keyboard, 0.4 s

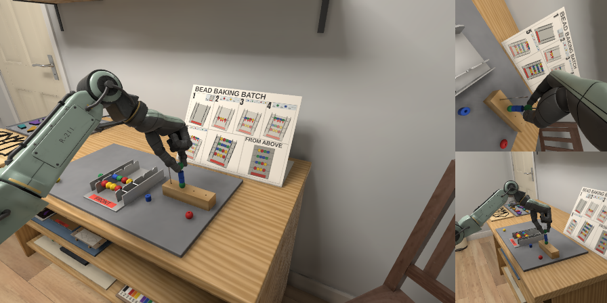R -129 321 568, 42 88 -21, 46 0 89, 3, tips 19 40 149, 21 71 150, 8 53 77, -14 51 68. Base. Camera 1208, 0 45 89, 100 -1 0

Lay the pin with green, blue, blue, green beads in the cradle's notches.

> a1 r28 x3
